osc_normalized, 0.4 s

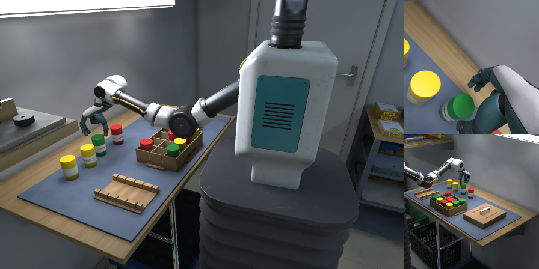R 672 -208 109, 0 -1 -100, 99 13 0, 63, tips 15 7 124, 24 85 125, 6 86 125, -9 40 66, -21 39 59. Base. Camera -1 590 603, 24 -85 -46, -96 -28 1

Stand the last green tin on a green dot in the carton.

[0.004, 0.000, -0.125, 0.011, -0.006, 0.000, 0.01, 0.001, 0.020, 0.000, 0.000, -0.030, 0.000, 0.000, -0.029, 0.000, 0.000, 0.000, 0.000, 0.000, 0.000, 0.000, 0.000, 0.000, 0.000]
